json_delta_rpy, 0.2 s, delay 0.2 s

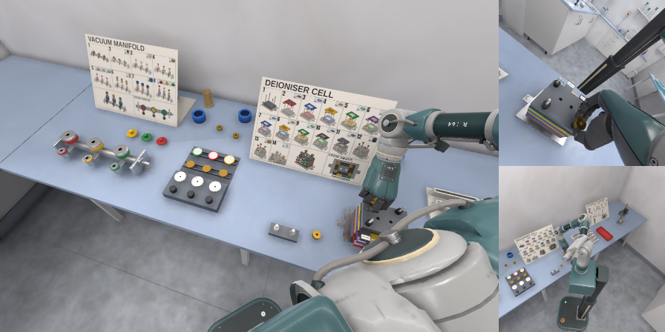R 215 -476 133, 0 -1 -100, -74 67 -1, 17, tips 14 29 124, 24 60 125, 6 62 125, -10 40 64, -21 39 57. Base. Head -27 55. Camera 116 -40 717, 51 -25 -82, -45 -89 0

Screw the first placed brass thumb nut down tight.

{"arm": {"position": {"x": 0.5, "y": 0.8, "z": 0.2}, "rotation": {"roll": 0.3, "pitch": -0.3, "yaw": -23.8}, "grip": 0.02, "ring": {"ring_x": 0.1, "ring_y": -0.1, "ring_z": -1.6}}}
